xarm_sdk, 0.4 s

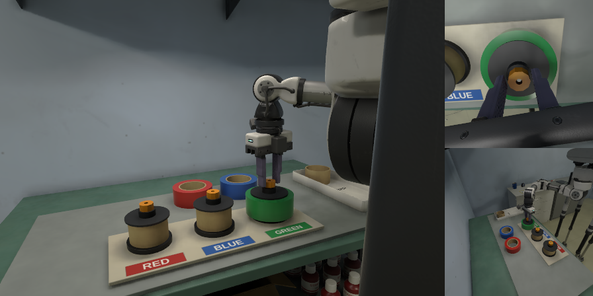R 637 -136 915, 1 0 -100, 10 -100 0, 36. Base. Camera 87 255 1140, 88 -42 -21, -44 -90 -4
arm.set_servo_cartesian([637.0, -136.4, 914.7, 179.9, -0.4, 5.5])
arm.set_gripper_position(276)
base.move(0.0, 0.0, 0.0)

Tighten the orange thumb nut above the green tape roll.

arm.set_servo_cartesian([637.1, -136.4, 914.5, 179.8, -0.2, 16.6])
arm.set_gripper_position(0)
base.move(0.0, 0.2, 0.0)
